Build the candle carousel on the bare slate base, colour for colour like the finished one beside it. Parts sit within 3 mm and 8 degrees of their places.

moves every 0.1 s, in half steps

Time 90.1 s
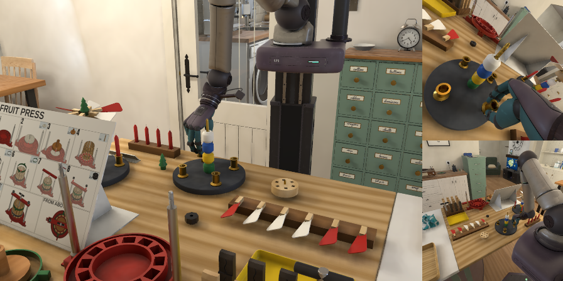C521 R486620537499600498437498423013t515533624i524561625m506561625r490543556l478542551e506484540

R504516505
R503516503
R501516502
R501516502
R501516502
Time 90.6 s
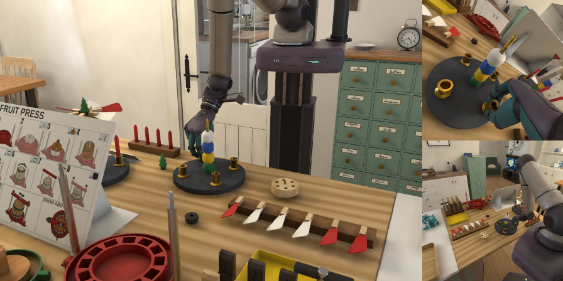C521 R486624537499600498437498423013t515533624i524561625m506561625r490543556l478542551e505488539

R501514502
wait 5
R501500502
hold
hold
R503500500502498499500t501505499i499497499m500498499
Rt501500500i500500501m500500501
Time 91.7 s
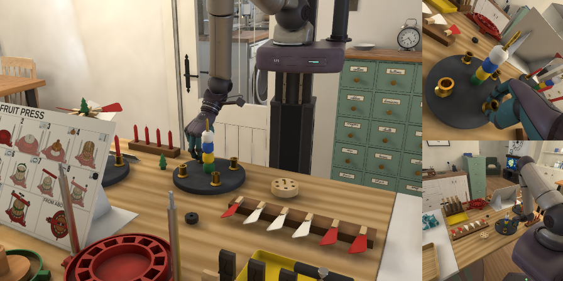C521 R486625537499600498437498422013t515533624i524561625m506561625r490543556l478542551e504490539

Rt500498500i500502500m500502500
Rt500496500i500504500m500504500
Rt500491500i500509499m500510499r500499502l500499501
R501498502i500509499m500510499r500497503l501497503
R500484503t500495500i500506500m500506500r500498506l501498505
